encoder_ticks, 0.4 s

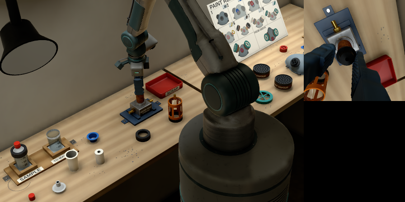R joints 8 46 106 -16 19 138, 593 -101 132, 14 -11 -98, 74 -65 18, 34. Torso joints 376. Base. Camera -734 884 1279, 63 -49 -60, -65 -76 -6
2138,2577,3256,1863,2262,3620,34,376,0,0,2048

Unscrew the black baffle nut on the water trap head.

2132,2579,3253,1829,2279,3761,13,376,0,0,2048
